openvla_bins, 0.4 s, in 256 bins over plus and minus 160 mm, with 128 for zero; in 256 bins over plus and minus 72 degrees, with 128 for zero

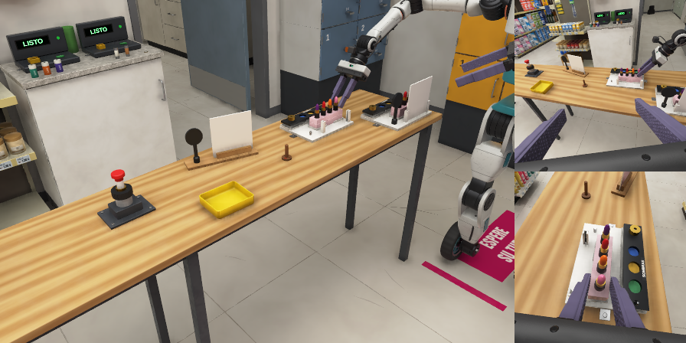R 317 -274 1710, -44 89 7, -64 -37 67, 36. L 582 -274 1205, -74 24 63, 48 -46 75, 128. Base. Camera 1531, -4 -86 -51

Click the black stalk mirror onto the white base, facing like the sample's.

136 81 110 128 128 128 71 128 128 128 128 128 128 255 128 128 128
